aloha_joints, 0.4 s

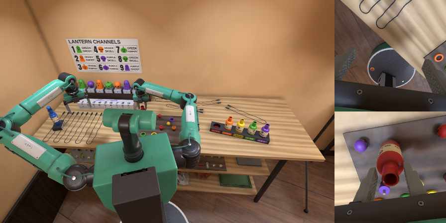R joints 91 20 -84 76 -91 97 -108, 681 -80 130, 0 0 -100, -28 -96 0, 43. L joints 127 52 -107 99 -66 99 -118, 558 310 302, 0 -1 -100, 29 -96 0, 110. Torso joints 553. Base. Camera -415 -48 1010, 74 -15 -65, -22 -97 -2
[2.211, 0.910, -1.862, 1.719, -1.158, 1.731, -2.056, 1.00, 1.581, 0.358, -1.458, 1.324, -1.591, 1.687, -1.889, 0.39, 0.553, 0.000, 0.000, 0.000]

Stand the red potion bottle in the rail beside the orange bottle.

[2.211, 0.910, -1.862, 1.719, -1.158, 1.731, -2.056, 1.00, 1.578, 0.359, -1.460, 1.326, -1.593, 1.684, -1.889, 0.03, 0.553, 0.000, 0.000, 0.000]
